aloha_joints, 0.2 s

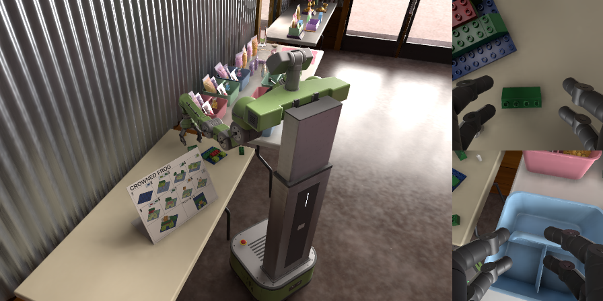R joints 31 -4 84 47 104 -151 93, 544 -299 234, 39 47 -79, 77 -64 -1, 36, tips 18 -26 147, 18 26 147, -18 26 147, -18 -26 147. L joints 1 45 23 33 100 165 2, 599 225 75, -31 6 -95, 17 99 0, 75, tips 18 46 146, 18 -45 147, -18 -46 146, -18 45 146. Torso joints 597. Base. Camera -924 959 1279, 67 -43 -60, -54 -84 1
[0.024, 0.780, 0.407, 0.572, 1.748, 2.887, 0.030, 0.60, 0.018, 0.046, 0.146, 0.018, -0.045, 0.147, -0.018, -0.046, 0.146, -0.018, 0.045, 0.146, 0.542, -0.072, 1.459, 0.828, 1.813, -2.631, 1.622, 0.29, 0.018, -0.026, 0.147, 0.018, 0.026, 0.147, -0.018, 0.026, 0.147, -0.018, -0.026, 0.147, 0.597, 0.000, 0.000, 0.000]

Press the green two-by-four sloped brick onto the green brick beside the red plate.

[0.015, 0.765, 0.457, 0.524, 1.766, 2.888, 0.089, 0.60, 0.018, 0.046, 0.146, 0.018, -0.046, 0.147, -0.018, -0.046, 0.146, -0.018, 0.046, 0.146, 0.606, -0.044, 1.423, 0.819, 1.810, -2.597, 1.578, 0.29, 0.018, -0.026, 0.147, 0.018, 0.026, 0.147, -0.018, 0.026, 0.147, -0.018, -0.027, 0.147, 0.597, 0.000, 0.000, 0.000]
